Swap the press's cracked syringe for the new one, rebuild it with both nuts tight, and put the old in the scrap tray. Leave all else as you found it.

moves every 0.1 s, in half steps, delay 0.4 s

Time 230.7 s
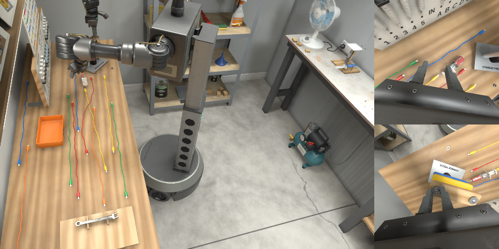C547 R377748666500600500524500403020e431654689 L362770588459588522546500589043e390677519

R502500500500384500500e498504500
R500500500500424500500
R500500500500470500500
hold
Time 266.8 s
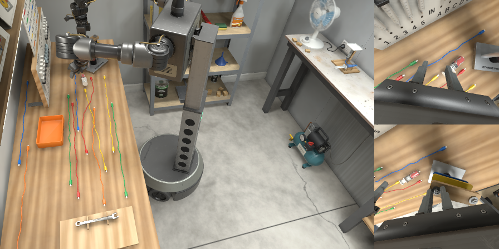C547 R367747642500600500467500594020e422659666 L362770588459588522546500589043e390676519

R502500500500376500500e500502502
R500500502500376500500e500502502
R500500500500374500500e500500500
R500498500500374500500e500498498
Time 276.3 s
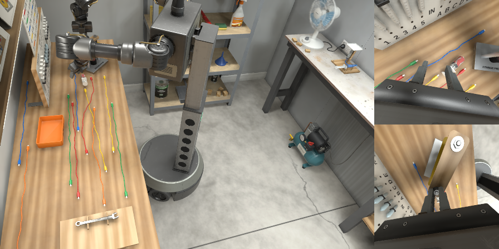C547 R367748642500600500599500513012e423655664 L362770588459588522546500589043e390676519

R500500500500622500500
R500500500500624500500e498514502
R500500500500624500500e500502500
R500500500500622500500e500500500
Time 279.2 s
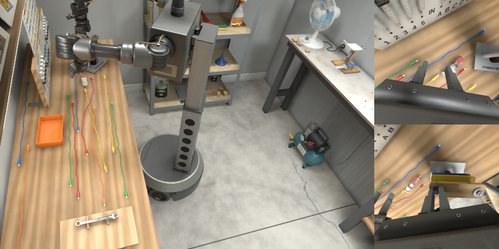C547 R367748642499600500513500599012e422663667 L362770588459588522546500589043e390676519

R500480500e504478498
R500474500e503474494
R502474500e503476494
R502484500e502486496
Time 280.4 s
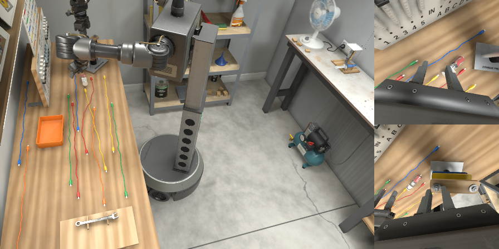C547 R367743642500600500513500599024e423658667 L362770588459588522546500589043e390676519

R520488498502396500500
R522490499502396498500
R522494499502394498500
R522496497502394498500e509480507
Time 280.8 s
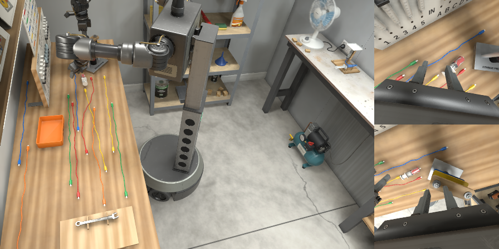C547 R369741642499600500471499596032e424654668 L362770588459588522546500589043e390676519

R522500497502394500500e507488511
R522506497502394498500e505494511
R522508497502396498500e505494511
R522510497502394498500e503496510
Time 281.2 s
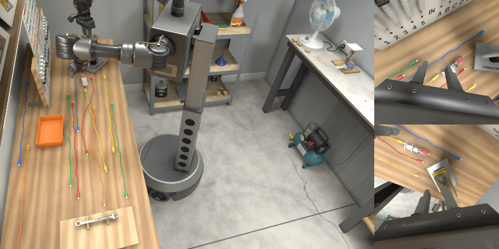C547 R374739641500600501409499542032e427646669 L362770588459588522546500589043e390676519

R520510498502394498500e503498512
R520510498502394498500e503498510
R520512498500394498500e503500512
R520514498500394498500e503500510
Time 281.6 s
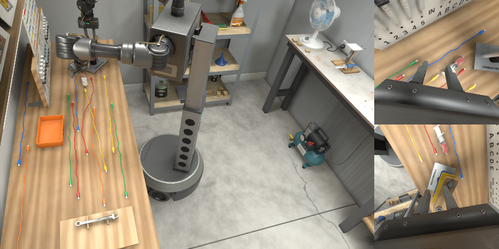C547 R379740641499600502405500468032e428644671 L362770588459588522546500589043e390676519

R520514498500394498500e501504510
R518512498502394498500e501504508
R518514498502394498500e501506510
R520514498500394498500e501504510
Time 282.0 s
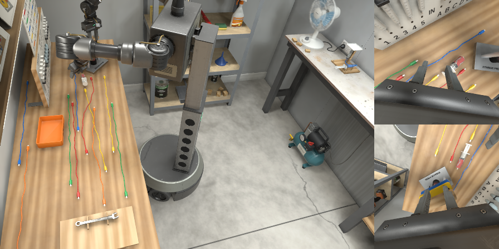C547 R383743640499600502453501412032e428644673 L362770588459588522546500589043e390676519

R520514498500394498500e501502508
R518514498500394498500e501504510
R518514498500394498500e501504508
R520514498500396498500e499510512
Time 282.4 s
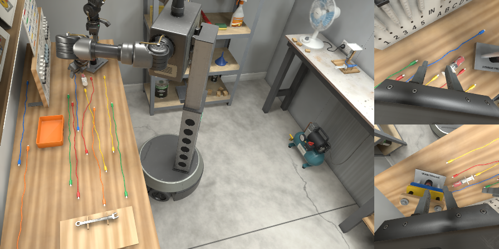C547 R387746640499600502527502404032e429645675 L362770588459588522546500589043e390676519

R518512498500400498500e501506508
R514512498500422498500
R508506499500446500500
R506502497498472500500e499506506
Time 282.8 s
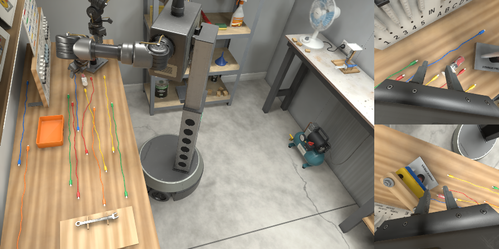C547 R390748640499600501581501441032e429646676 L362770588459588522546500589043e390676519

R504500500500490500500
hold
R500500500
hold
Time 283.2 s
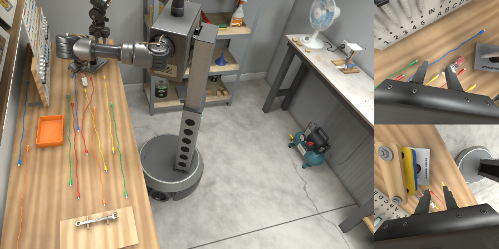C547 R393750639500600500600500497032e429647678 L362770588459588522546500589043e390676519

B500500503
B500500508
B500500514
B500500520
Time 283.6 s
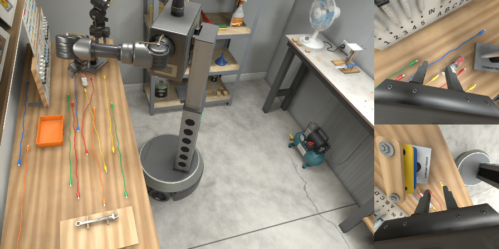C547 R393751639500600500600500499032e429647678 L362770588459588522546500589043e390676519

B500500526
R500500496 L500500496 B500500533
B500500538
B501500543
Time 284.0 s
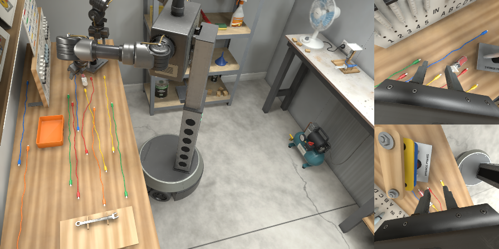C547 R392751636500600500600500501032e427647676 L362770584458588521544500590043e392676517

B501500548
B500500554
B500500559
R502498498 B501500562
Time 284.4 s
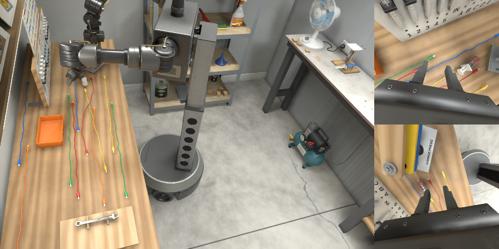C547 R387751621500600500599500512032e416647665 L363770566456588516534500594043e400676502

L502498498 B501500566
B500500571
R500500498 B500500575
B501500577
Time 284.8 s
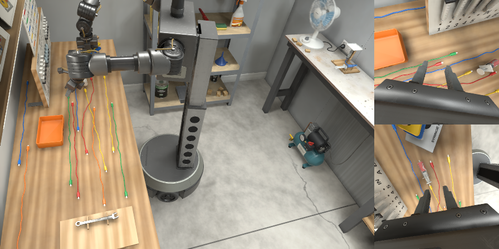C547 R382751600500600500596500528032e404647647 L368770541454588509518500598043e415676484

B501500580
L502500500 B501500583
B501500586
L502500500 B501500589
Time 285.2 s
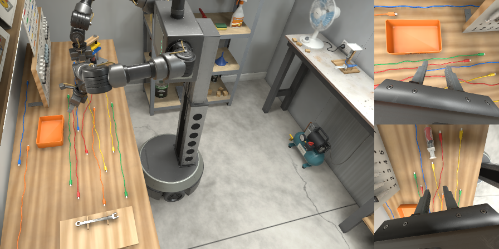C547 R381751575500600500589500545032e396647629 L378770515453588500499500600043e432676470

B501500589
B501500590
B501499591
B501499591
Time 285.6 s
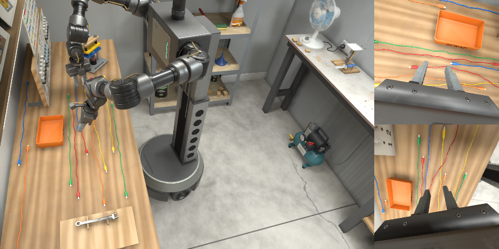C547 R389751538500600500574500568032e388647591 L402770480455588488473500596043e469676450

B501499591
B501499589
B500499590
B501499589
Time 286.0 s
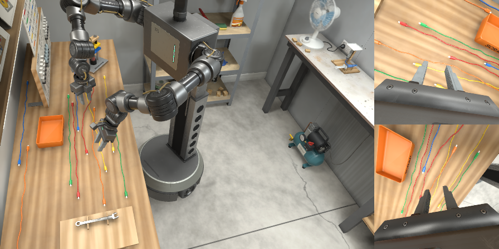C547 R405751507500600500553500585032e390647557 L432770454460588476448500586043e506676442

B501499586
B501499583
B501499583
B501499579
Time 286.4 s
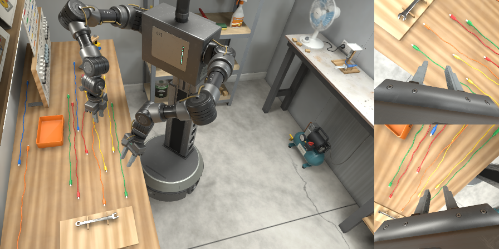C547 R428751481500600500530500595032e401647526 L468770437467588467428500570043e542676444

B501499576
B501499571
B501499567
B501499564
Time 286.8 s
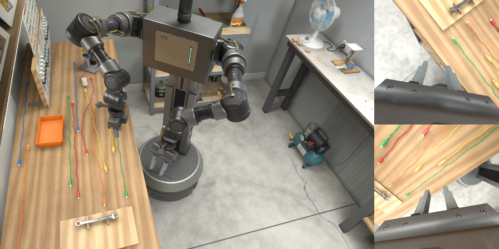C547 R454751463500600500507500600032e418647501 L504770430476588460414500551043e574676454

B501499559
L498498500 B501499555
R498500500 B501499551
L498500500 B501499544
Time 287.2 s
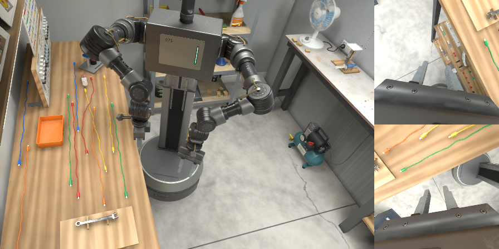C547 R479751453500600500487500599032e436647483 L534770430484588456406499533043e598676468

R496500500 B501499539
B501499533
B501499527
L498498500 B501499522
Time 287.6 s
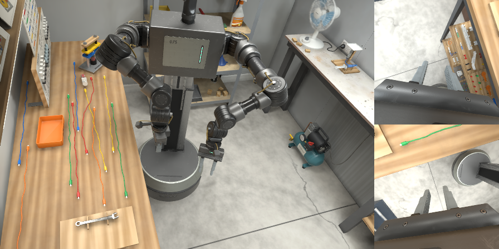C547 R499751449500600500473500596032e451647472 L556770434491588454402499519043e614676481

B501499515
R498498500 L496500500 B500499510
B501499504
L498500500 B509499500
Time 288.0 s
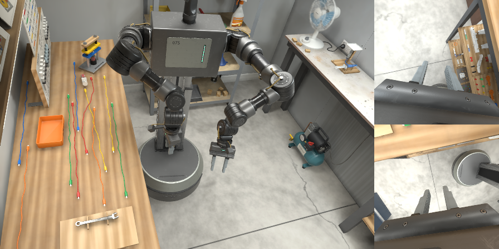C547 R509751448500600500465500594032e460647467 L568770438494588454401500511043e622676489

R498500500 B523499499
B538499505
B549500512
B555500513
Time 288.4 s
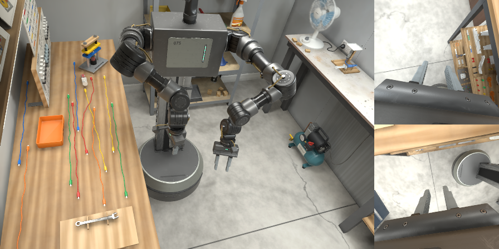C547 R511750448500600499464500593032e462647466 L570769438495588453401500510043e623676489

B557501512
B554501511
B547501510
B536501507
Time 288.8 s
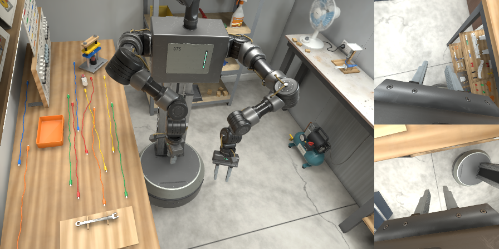C547 R512751428500600500465500594032e463647448 L571770418495588454401500511043e625676470

B521501507
B508501503
B501501494
B499501484
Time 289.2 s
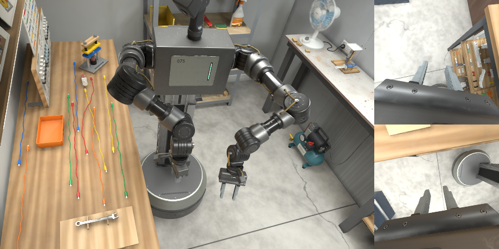C547 R517751409500600500464500593032e467647428 L575770399495589454400500510043e629676452

B499501486
hold
hold
L506502499500500500500
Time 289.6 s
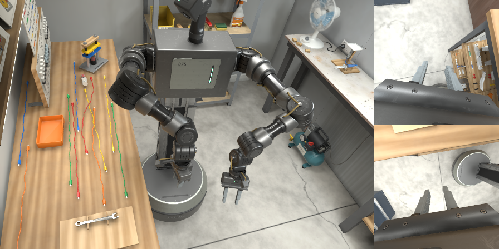C547 R518750408499600500464500593032e469647426 L576770398495588453400499510043e630676450

R505498505500500500500 L504498503
hold
hold
hold
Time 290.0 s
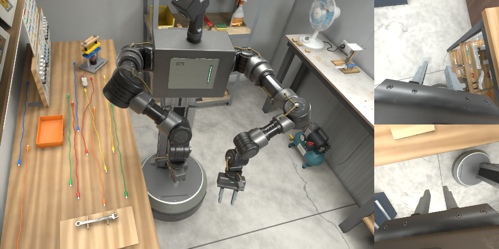C547 R514751407500600500466500594032e465647427 L573770397494588454401500512043e627676448

hold
hold
hold
R490504497 B500500500
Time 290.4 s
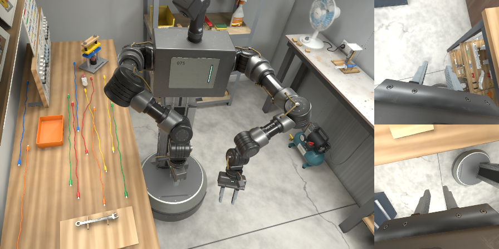C547 R514751408500600500466500594032e465647427 L573770397494588453401500512043e627676448

R475510491
R450522484500502500500e455526491
R431530476e436536490
R414538470500502500500e422546491
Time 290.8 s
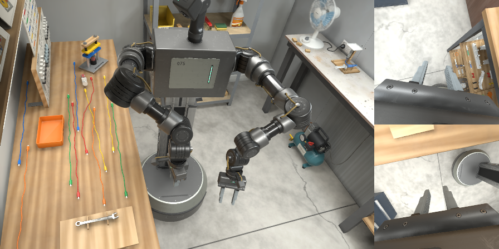C547 R514751408500600500466500594032e465647427 L573770397494588453401500512043e627676448

R405542465500502500500e421548495
R401544468500502500500
R401542466e428542505
R403542465500502500500e432548506
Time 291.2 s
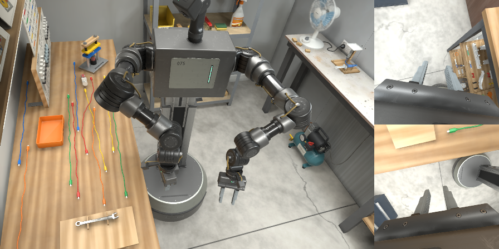C547 R501757403500600500467500594032e453654425 L573770397494588454401500512043e627676448

R403542465500504500500e437546510
R401544466e443550511
R401544466e449548512
R403542467498502500500e455536513
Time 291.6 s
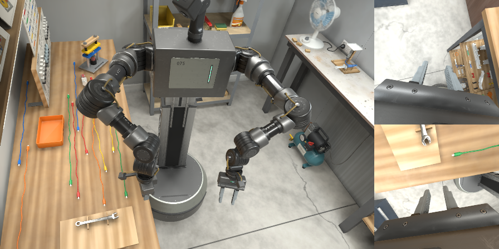C547 R481766396500600500468500595032e438663426 L573770397494588453401500512043e627676448

R403542467
R412538468498502500500
R422536471500502500500
R443526481500502502500
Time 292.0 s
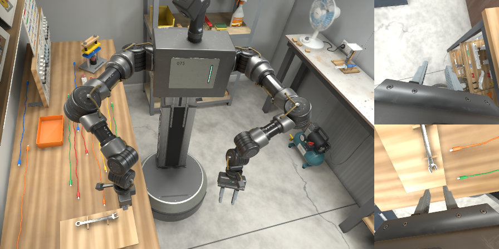C547 R461775388500600500470500595032e427672428 L573770397494588454401500512043e627676448

R464516486
R483506494
hold
hold
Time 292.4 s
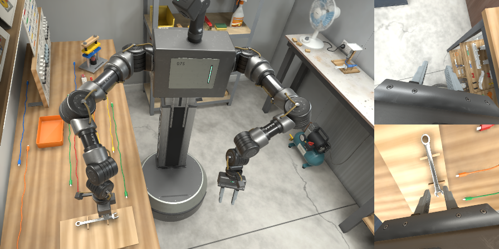C547 R445782382500600500471500596032e423678429 L573770397494588454401500512043e627676448

hold
R500508500
R500520500
R498536502
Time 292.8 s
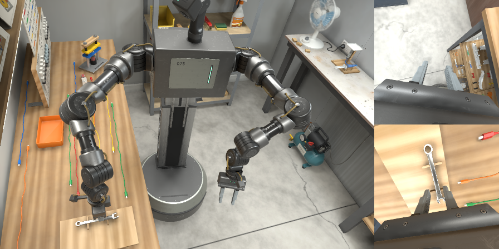C547 R443783382500600500471500596032e423678429 L573770397494588453401500512043e627676448

R498544502
R500540502
R500528500
R500514500
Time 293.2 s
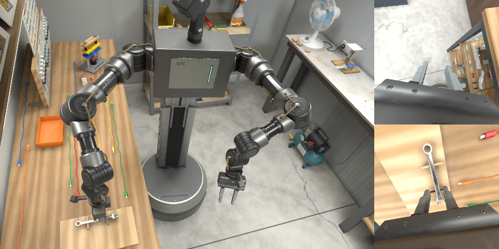C547 R443787382500600500471500596032e424681429 L573770397494588454401500512043e627676448

R500506500
hold
hold
R500500500500500498475
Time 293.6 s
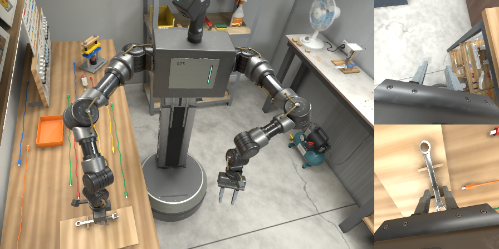C547 R442793382500600500471500596032e425686429 L573770397494588454401500512043e627676448

hold
R500500502500500500500
hold
hold
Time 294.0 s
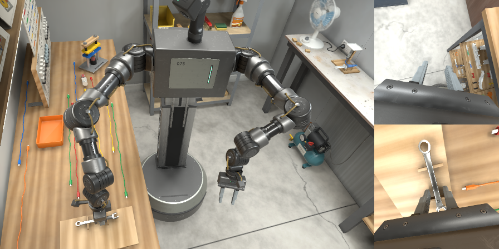C547 R442793382500600500471500596032e425686429 L573770397494588454401500512043e627676448

hold
hold
hold
R500486500
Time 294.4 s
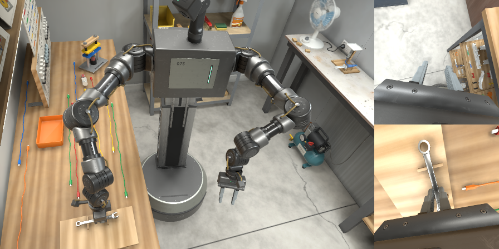C547 R442793382500600500471500596013e425686429 L573770397494588454401500512043e627676448

R502472502
R513458510500510498500
R529450525502520496500
R549442540503532496500
R565438553505542495500
R572434560505548495500
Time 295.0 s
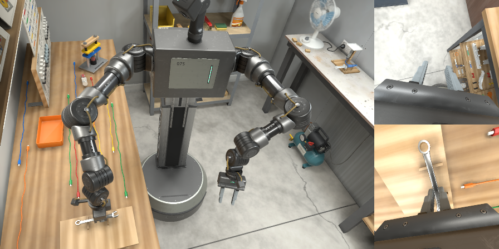C547 R443789383501600500473500596013e423683429 L573770397494588454401500512043e627676448

R574434560506548497500
R574434562506548499500
R572434560504546502500e512466497
R572434560502546504500e519462494
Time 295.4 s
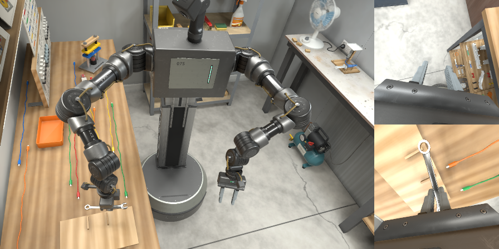C547 R455776392504600501501499600013e418676432 L573770397494588454401500512043e627676448

R571434558500544504500e531462490
R567442556498542504500e537460489
R558446549498536504500e543446491
R543462535498526504500e539454493
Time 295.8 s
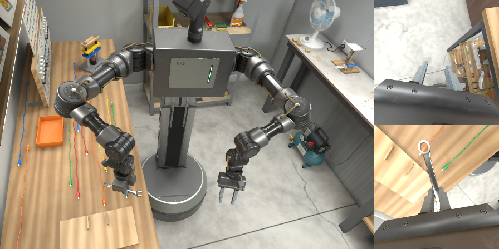C547 R468764403504600502530497595013e418671432 L573770397494588454401500512043e627676448

R527474523498516504500
R511488511500508502500
hold
hold
